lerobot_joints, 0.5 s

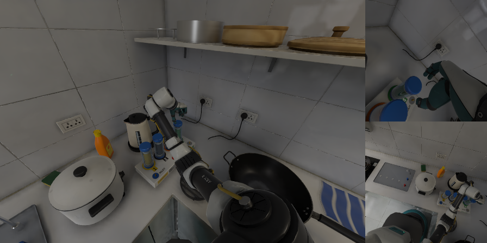R joints 46 22 81 -24 -106 46, 526 -499 1042, -5 -13 -99, 31 -94 11, 58, tips 15 10 125, 24 84 125, 6 83 125, -10 41 64, -22 39 58. Torso joints 347. Base. Head -45 34. Camera 73 -67 1465, 56 -59 -58, -71 -71 2
{"j1.pos": 46.1, "j2.pos": 21.8, "j3.pos": 81.4, "j4.pos": -24.5, "j5.pos": -105.5, "j6.pos": 46.5, "grip.pos": 60, "thumb_x.pos": 14.6, "thumb_y.pos": 10.4, "thumb_z.pos": 124.5, "index_x.pos": 23.7, "index_y.pos": 83.6, "index_z.pos": 125.5, "middle_x.pos": 6.2, "middle_y.pos": 83.0, "middle_z.pos": 125.5, "ring_x.pos": -10.0, "ring_y.pos": 41.0, "ring_z.pos": 63.5, "little_x.pos": -21.9, "little_y.pos": 39.5, "little_z.pos": 57.6, "t1.pos": 347.3, "forward.pos": 0.0, "left.pos": 0.0, "turn_left.pos": 0.0, "pan.pos": -45.1, "tilt.pos": 33.9}

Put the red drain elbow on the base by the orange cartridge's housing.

{"j1.pos": 37.6, "j2.pos": 29.7, "j3.pos": 98.2, "j4.pos": -4.4, "j5.pos": -100.9, "j6.pos": 23.2, "grip.pos": 60, "thumb_x.pos": 14.8, "thumb_y.pos": 10.3, "thumb_z.pos": 124.4, "index_x.pos": 23.6, "index_y.pos": 83.4, "index_z.pos": 125.5, "middle_x.pos": 6.2, "middle_y.pos": 82.8, "middle_z.pos": 125.5, "ring_x.pos": -10.0, "ring_y.pos": 39.8, "ring_z.pos": 65.6, "little_x.pos": -20.9, "little_y.pos": 39.5, "little_z.pos": 59.6, "t1.pos": 347.3, "forward.pos": 0.0, "left.pos": 0.0, "turn_left.pos": 0.0, "pan.pos": -45.0, "tilt.pos": 33.9}
